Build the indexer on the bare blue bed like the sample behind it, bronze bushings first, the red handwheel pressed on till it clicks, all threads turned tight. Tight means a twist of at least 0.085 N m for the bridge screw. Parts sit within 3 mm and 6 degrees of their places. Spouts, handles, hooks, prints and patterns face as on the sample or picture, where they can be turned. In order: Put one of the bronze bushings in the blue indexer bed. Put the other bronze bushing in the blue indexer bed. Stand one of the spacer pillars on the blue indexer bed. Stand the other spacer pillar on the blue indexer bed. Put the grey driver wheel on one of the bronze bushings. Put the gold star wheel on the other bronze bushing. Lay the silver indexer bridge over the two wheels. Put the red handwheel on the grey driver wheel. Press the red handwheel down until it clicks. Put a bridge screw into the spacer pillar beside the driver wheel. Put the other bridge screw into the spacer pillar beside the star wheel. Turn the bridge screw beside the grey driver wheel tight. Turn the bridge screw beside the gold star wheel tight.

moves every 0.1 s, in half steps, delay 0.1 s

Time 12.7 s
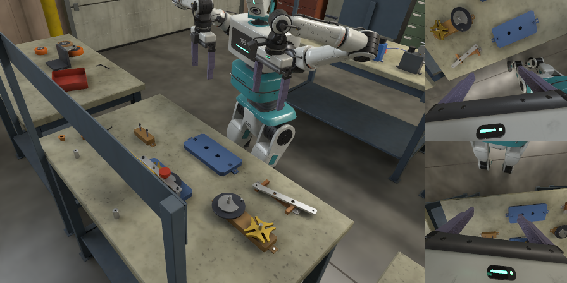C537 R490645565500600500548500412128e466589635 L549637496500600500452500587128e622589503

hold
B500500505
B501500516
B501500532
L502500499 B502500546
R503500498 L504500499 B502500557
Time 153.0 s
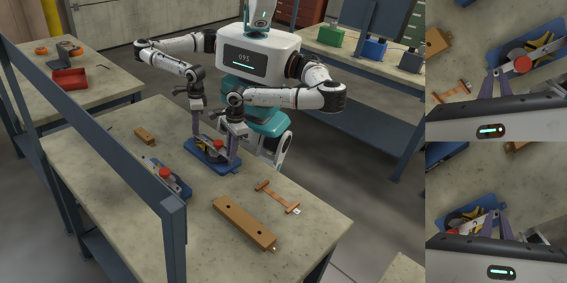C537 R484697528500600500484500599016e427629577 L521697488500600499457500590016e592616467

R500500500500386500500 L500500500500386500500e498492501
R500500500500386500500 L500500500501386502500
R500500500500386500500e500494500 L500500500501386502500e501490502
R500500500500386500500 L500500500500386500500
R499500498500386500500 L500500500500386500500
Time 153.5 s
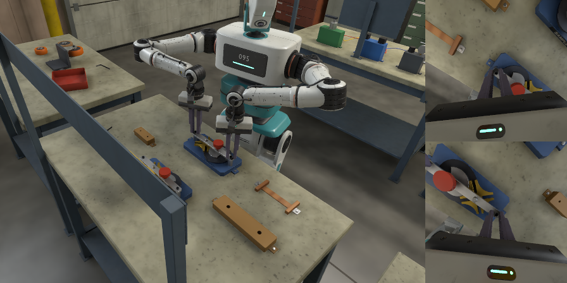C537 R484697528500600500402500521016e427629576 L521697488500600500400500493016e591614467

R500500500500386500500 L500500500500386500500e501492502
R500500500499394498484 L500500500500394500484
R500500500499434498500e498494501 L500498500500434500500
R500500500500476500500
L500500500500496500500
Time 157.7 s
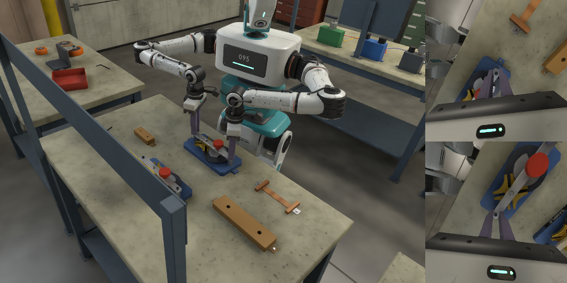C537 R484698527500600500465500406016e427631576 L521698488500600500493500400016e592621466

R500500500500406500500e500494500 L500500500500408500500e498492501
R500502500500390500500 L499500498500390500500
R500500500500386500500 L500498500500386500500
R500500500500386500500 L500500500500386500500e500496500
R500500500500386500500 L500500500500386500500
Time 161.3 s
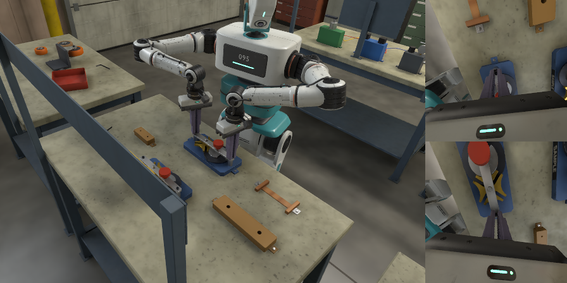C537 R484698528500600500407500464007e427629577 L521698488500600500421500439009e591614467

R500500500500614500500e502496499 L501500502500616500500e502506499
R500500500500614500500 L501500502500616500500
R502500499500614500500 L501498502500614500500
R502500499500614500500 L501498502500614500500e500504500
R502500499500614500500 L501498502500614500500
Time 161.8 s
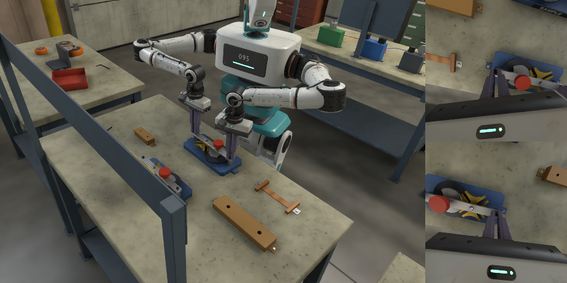C537 R484698528500600500433500574007e427629577 L521698488500600499414500552009e591616467

R502500499500614500500e500496497 L501498502502614499500
R502500499500614500500 L503498500502614499500e500502500
R502500499500614500500 L503498500500614500500
R502498499500616500500 L503498500500614500500
R502498499500616500500 L503498500500616500500e500502500
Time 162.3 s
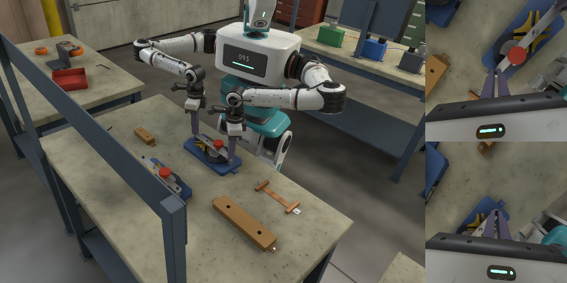C537 R484698528500600500534500594007e427629577 L521698488500600500506500600009e592617466

R502498499500616500500 L503498500500618500500
R500500497499618498500 L500498500500616500500
R500500497497618500500e500498500 L500498503500616500500e496500501
R500500500500618500500 L500498503500616500500
R500500500502616499500 L500498503500616500500
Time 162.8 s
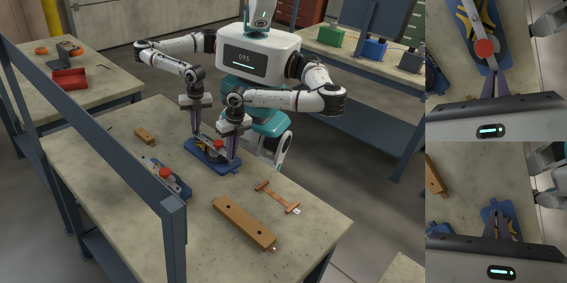C537 R484698527500600499599500513008e427629577 L521698488500600500591500541009e592619466

R501500502500614500500 L501498502500616500500
R501500502500616500500e500498500 L501498502500616500500e500502500
R503500500500618500500 L503498500500616500500
R502500499500618500500 L502498499500616500500
R502500499500616500500 L500500500500618500500e496500501
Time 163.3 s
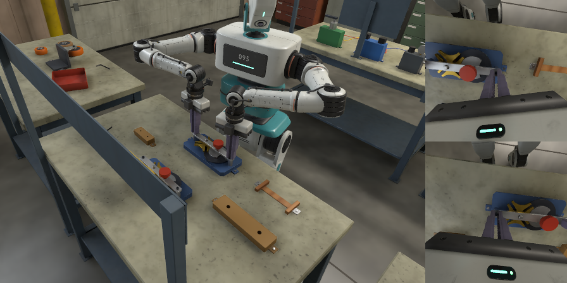C537 R484698528500600500557500418008e427630576 L521698488500600500579500438008e592620466

R502500499499616498500 L500500500500618500500
R502500499500610500500e498498501 L500500500500610500500
R500498497500568500500 L500500500500568500500
R499498498500524500500
L500500500500504500500
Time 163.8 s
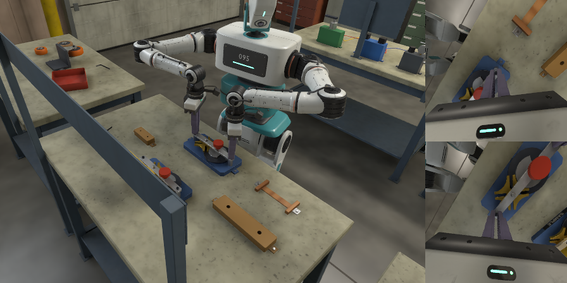C537 R484698528500600500467500405008e427630576 L521697488500600500496500400008e592621466

hold
hold
R499500498498500501512 L500500500500500500513
hold
hold
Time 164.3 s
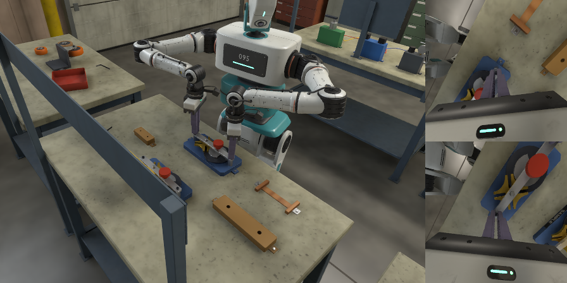C537 R484698528500600500465500406008e427630577 L521697488500600500494500400008e592621466

hold
hold
hold
R501496502500500500520 L500496500500500500520
R501484502500496500500 L500484500500496500500
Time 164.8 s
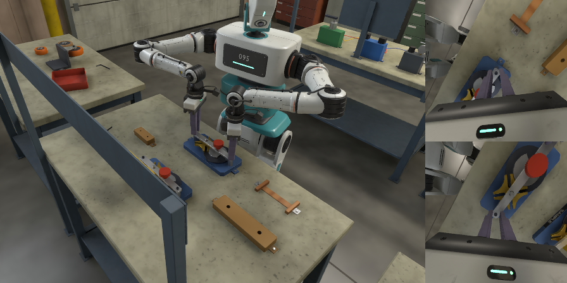C537 R484697527500600500465500406020e427630577 L521697488500600500494500400021e592621466

R498468501500492500500 L500468500500492500500
R495450504500484500500 L505452496500484500500
R490438510502476499540 L510438490500476500540
R484434519500472500500 L517434482500472500500
R474438529501468502500 L524436472500470500500e532470506
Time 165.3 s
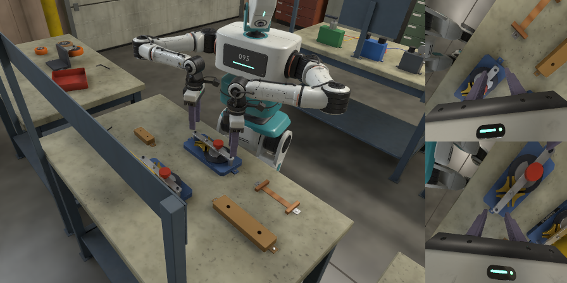C537 R483687529500600500477500403061e427625578 L522687487500600500506500400062e595616466

R464444539501468502500 L536444461502468499500e543472508
R458450547500470500500 L542450453502468499500
R456460548502472499500 L544460452499472498500
R459468546503474500500 L539468456499476498500
R470478533501482502500 L529478468500482500500
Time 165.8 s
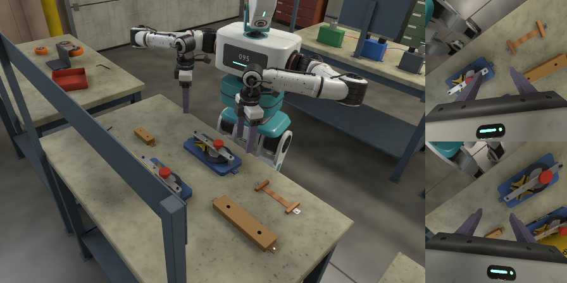C537 R475673538500600499503499400080e422620593 L531673478499600500532500405081e607611468

R482488519501490502500 L520488480500488500500
R490494510 L509494488
R497498502500498500500
R500500500
hold
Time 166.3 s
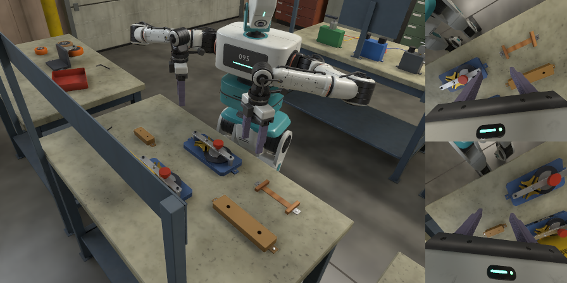C537 R469668545500600500516500401080e420619600 L536669471499600500544500410081e611611469

hold
hold
hold
hold
hold
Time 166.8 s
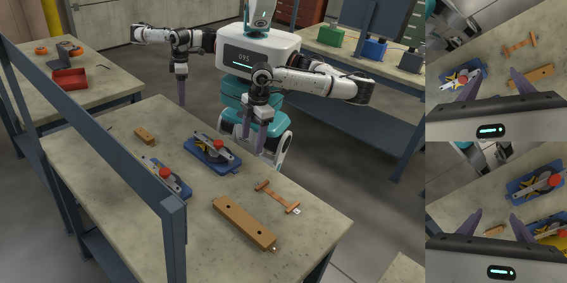C537 R469669545500600500516500401080e420619599 L536669471500600500544500410081e611611469

hold
hold
hold
hold
hold
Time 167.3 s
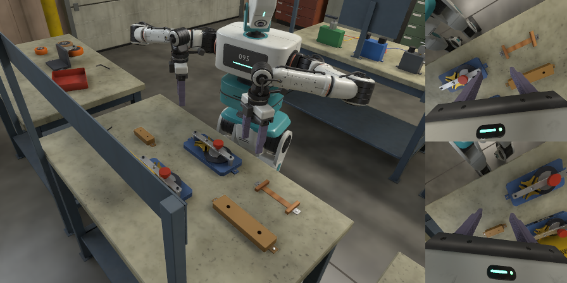C537 R469669545500600500516500401080e420619599 L536669471500600500544500410081e611611469

done
